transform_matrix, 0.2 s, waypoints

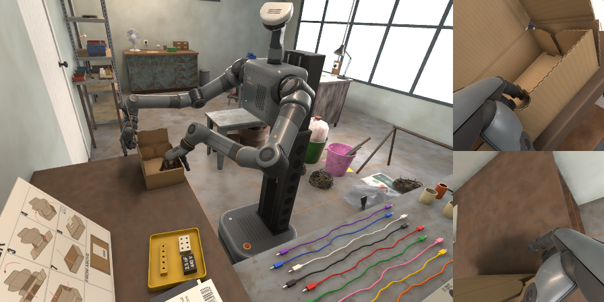R 666 -152 81, -34 90 -27, 68 4 -74, 66, tips 19 -8 123, 29 106 124, 6 44 75, -13 40 67. L 520 13 12, 0 -2 -100, -97 23 -1, 72, tips 17 13 122, 29 -108 123, 6 -44 75, -13 -40 67. Base. Camera 687 891 614, -38 -78 -49, -91 41 4
right matrix: 0.654 0.675 -0.342 0.666 0.434 0.036 0.900 -0.152 0.620 -0.737 -0.270 0.081; gripper: 0.066; thumb: 0.019 -0.008 0.123; index: 0.029 0.106 0.124; middle: 0.006 0.044 0.075; ring: -0.013 0.040 0.067
left matrix: -0.228 -0.974 0.005 0.520 -0.974 0.228 -0.019 0.013 0.018 -0.009 -1.000 0.012; gripper: 0.072; thumb: 0.017 0.013 0.122; index: 0.029 -0.108 0.123; middle: 0.006 -0.044 0.075; ring: -0.013 -0.040 0.067
base: 0.000 0.000 0.000

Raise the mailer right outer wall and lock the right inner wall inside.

right matrix: 0.653 0.695 -0.301 0.653 0.386 0.038 0.922 -0.131 0.652 -0.718 -0.244 0.080; thumb: 0.019 -0.007 0.122; index: 0.029 0.105 0.124; middle: 0.006 0.044 0.076; ring: -0.013 0.040 0.068
left matrix: -0.222 -0.975 -0.028 0.519 -0.975 0.222 -0.003 0.016 0.009 0.026 -1.000 0.004; gripper: 0.070; index: 0.029 -0.107 0.123
